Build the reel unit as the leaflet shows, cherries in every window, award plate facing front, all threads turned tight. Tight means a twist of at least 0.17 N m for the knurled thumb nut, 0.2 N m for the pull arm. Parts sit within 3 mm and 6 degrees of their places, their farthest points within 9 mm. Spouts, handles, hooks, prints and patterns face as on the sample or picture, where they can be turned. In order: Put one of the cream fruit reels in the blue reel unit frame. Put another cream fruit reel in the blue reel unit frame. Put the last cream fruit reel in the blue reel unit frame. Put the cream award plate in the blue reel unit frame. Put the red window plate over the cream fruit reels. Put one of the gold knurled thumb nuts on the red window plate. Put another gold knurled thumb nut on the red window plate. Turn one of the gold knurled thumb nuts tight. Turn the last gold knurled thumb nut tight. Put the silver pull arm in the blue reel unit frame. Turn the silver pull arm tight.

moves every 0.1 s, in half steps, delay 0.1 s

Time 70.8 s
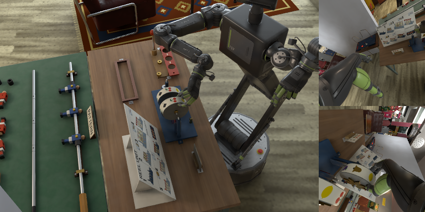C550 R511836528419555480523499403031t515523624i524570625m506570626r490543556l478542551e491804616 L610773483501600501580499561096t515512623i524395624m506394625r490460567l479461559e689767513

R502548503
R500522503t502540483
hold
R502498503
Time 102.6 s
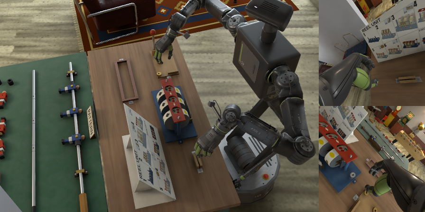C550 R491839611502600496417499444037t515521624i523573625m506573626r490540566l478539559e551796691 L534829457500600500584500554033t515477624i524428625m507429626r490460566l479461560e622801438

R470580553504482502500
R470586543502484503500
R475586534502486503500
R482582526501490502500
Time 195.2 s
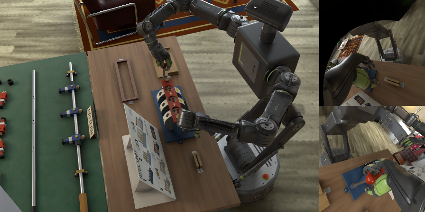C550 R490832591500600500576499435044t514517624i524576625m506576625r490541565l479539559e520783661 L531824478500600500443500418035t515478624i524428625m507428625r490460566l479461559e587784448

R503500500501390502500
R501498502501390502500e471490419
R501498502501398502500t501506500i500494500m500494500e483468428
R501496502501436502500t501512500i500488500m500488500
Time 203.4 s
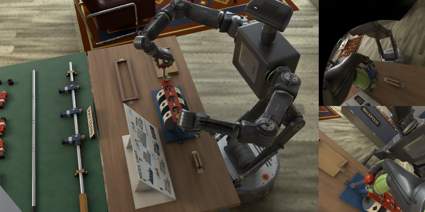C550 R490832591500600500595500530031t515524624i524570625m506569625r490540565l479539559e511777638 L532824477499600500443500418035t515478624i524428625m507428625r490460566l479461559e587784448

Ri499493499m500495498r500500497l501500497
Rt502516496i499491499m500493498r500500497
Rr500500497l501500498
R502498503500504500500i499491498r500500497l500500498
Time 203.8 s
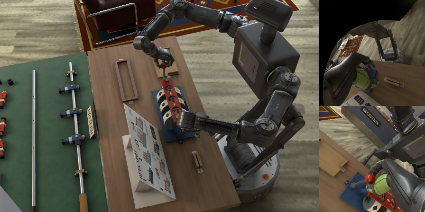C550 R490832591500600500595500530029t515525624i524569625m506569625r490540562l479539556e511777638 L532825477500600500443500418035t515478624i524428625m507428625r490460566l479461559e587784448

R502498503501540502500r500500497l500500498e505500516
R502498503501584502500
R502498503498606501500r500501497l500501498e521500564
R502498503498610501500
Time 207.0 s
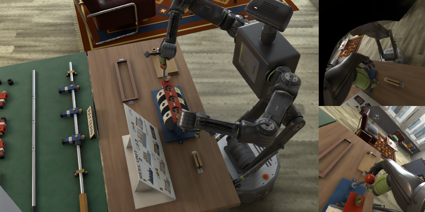C550 R490832591500600500486500599029t515525624i524569625m506568625r490543556l478542551e516760634 L532825477500600500443500418035t515478624i524428625m507428625r490460566l479461559e587784448

R500498503500496500500t499500500i500501500m500501500
Rt500498500i500502500m500503500
R500498503500488500500t500496500i500504500m500504500
R501498502500452500500t501495500i500506500m500506500r500499502l500499502
R501500502500414500500t501495500r501497504
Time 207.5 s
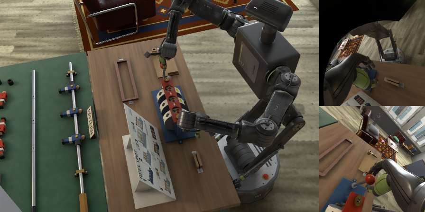C550 R490832591500600500478500598036t514521624i524572625m506572625r490543556l478542551e517760636 L531825477500600500443500418035t515478624i524428625m507428625r490460566l479461559e587784448

R502500503500394500500t500497500r500498506l501498505e521496564
R502498503500392500500t500499500r500499504l501499503
R504498502500392500500l501498504
R503500500499392498500r500500502l501498503
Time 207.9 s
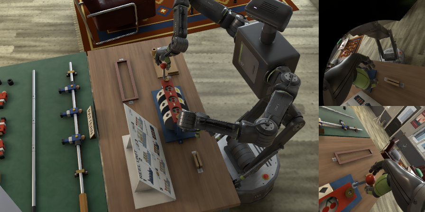C550 R490832591500600500422500563043t515517624i524576625m506576625r490540562l478540555e521760647 L532824477500600500443500418035t515478624i524428625m507428625r490460566l479461559e587784448

R503500500499390498500r500500502l501499503
R501498502500392500500r500500502
R501498502500400500500r500500502
R503498500499406498500r500500502l500500501
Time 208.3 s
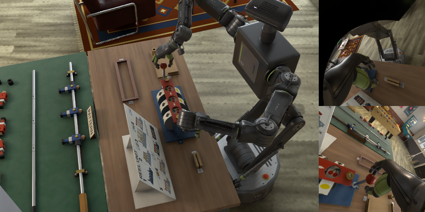C550 R490832591500600501401500488043t515517624i524576625m506576625r490540564l479539558e529770669 L531825478500600500443500418035t515478624i524428625m507428625r490460566l479461559e587784448

R503498500497410500500
R502498499497416500500
R500498500499418498500
R500498500500418500500
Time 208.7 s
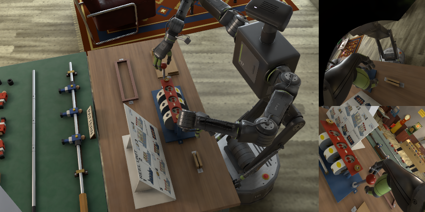C550 R491832591500600500435500424043t515517624i524576625m506576625r490540566l479539559e537780679 L532824478500600500443500418035t515478624i524428625m507428625r490460566l479461559e587784448

R503498500498418501500e486518491
R504498499498416501500
R503498500500410500500
R502496499500402500500
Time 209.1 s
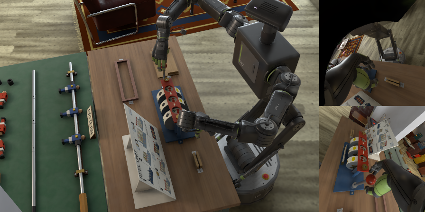C550 R490833591500600500482500402043t515517624i524576625m506576625r490540566l479539559e534783678 L531825478500600500443500418035t515478624i524428625m507428625r490460566l479461559e587784449

R503496498500396500500
R504498499498392501500e442492426
R503498500498390501500
R503496500500390500500
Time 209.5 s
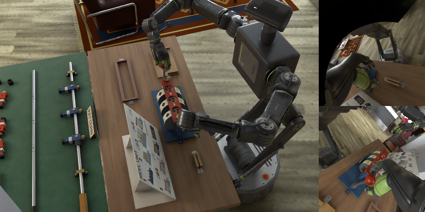C550 R490833591500600500562500421043t515517624i524576625m506576625r490540566l479539559e520782661 L531824478500600500443500418035t515478624i524428625m507428625r490460566l479461559e587784448

R503498500500390500500e453494408
R501498502501392502500
R501498502501392502500
R503498500503398500500t500506500i500494500m500495500e480480427
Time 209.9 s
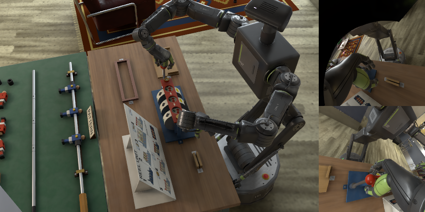C550 R490832591500600499600500490043t515517624i524576625m506576625r490540566l479539559e512782644 L531825477500600500443500418035t515478624i524428625m507428625r490460566l479461559e587784448

R501498502503434500500t500512500i500488500m500489500e493466450
R501496502501474502500m500489500
Rt500505499i499499499m500498499e500490490
R502498503501498502500t501516495i498495498m500497497r500500497l500501498
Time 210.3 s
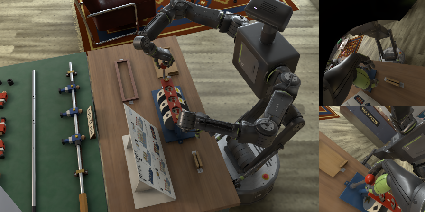C550 R490832591501600500595500530030t515523625i524568626m506568626r490540566l479539559e512777638 L532825477500600500443500418035t515478624i524428625m507428625r490460566l479461559e587784448

Rt502527491i498490497m500492496l501500497
R501498502t503528491i499488497m500490496r500500497l501500497
Rt503528491i499486496m500487496r500500497l501501497
Ri498485496r500500497l501501497
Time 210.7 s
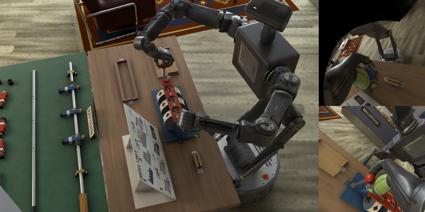C550 R490833591500600500595500531028t515526624i524569625m506569624r490540563l479539557e512776638 L531825477500600500443500418035t515478624i524428625m507428625r490460566l479461559e587784448

hold
Rr500501497l500500498
R502498503498518501500
R502498503498548501500t503528490r500501497l500500498e504502522
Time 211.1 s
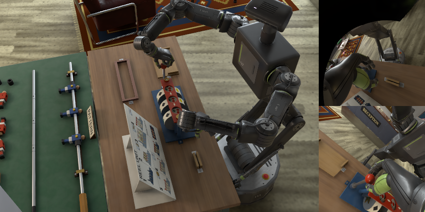C550 R490832591500600500595500530028t515525624i524569625m506568625r490540560l479540554e512776638 L532824477500600500443500418035t515478624i524428625m507428625r490460566l479461559e587784448

R504498502500568500500
R504498502500576500500e513504543
R504498502500578500500r500501499l500501499
R504498502498578501500e522502556
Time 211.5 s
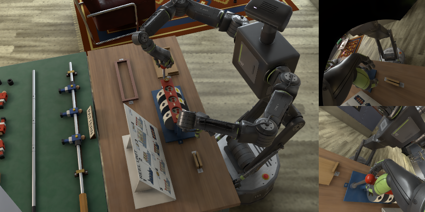C550 R490832591500600500598500480028t515525624i524568625m506568625r490541557l479540552e515777648 L531825478500600500443500418035t515478624i524428625m507428625r490460566l479461559e587784448

R504498502498578501500
R506498501500578500500r499501499l500501499e532498559
R506498501499578498500
R504500499500578500500
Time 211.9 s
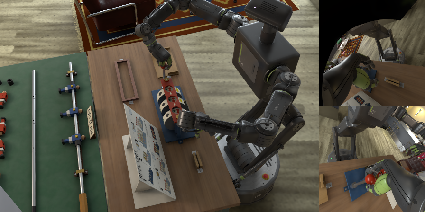C550 R490832591500600501571501430028t514525624i524568625m506568625r490542556l478541551e522777661 L531825478500600500443500418035t515478624i524428625m507428625r490460566l479461559e587784448

R504500499500578500500e539502555
R504500499500578500500
R504500499500578500500
R504500499501578502500
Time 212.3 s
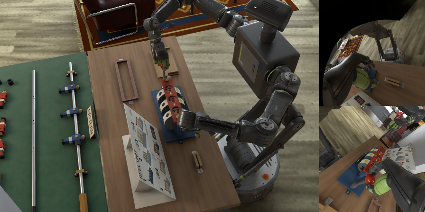C550 R490832591500600500522500402028t514525624i524568625m506568625r490543556l478542551e530778673 L532824478500600500443500418035t515478624i524428625m507428625r490460566l479461559e587784448

R504500499501578502500
R504500499500578500500e527514530
R504500499500578500500
R503500500501578502500
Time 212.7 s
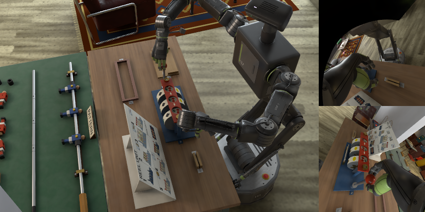C550 R490832591501600500472500404028t514525624i524568625m506568625r490543556l478542551e535779678 L532824478500600500443500418035t515478624i524428625m507428625r490460566l479461559e587784448

R504500499501578502500e502500503
R503500500501580502500t505529490
R503500500501580502500
R502500499501578502500
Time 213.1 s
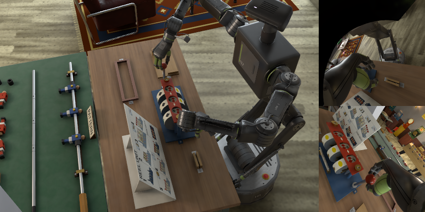C550 R490832591500600500420500440028t514525624i524568625m506568625r490543556l478542551e535778678 L532825478500600500443500418035t515478624i524428625m507428625r490460566l479461559e587784448

R502500499501578502500
R502500499501578502500
R500500500500578500500e458462434
R500500500500578500500
